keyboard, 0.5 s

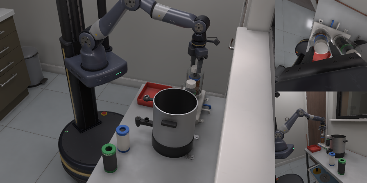R 275 755 1240, -1 100 -1, 30 -1 -95, 53. Base. Camera 957, -1 59 81, 100 1 0

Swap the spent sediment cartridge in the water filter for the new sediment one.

> e14 x20
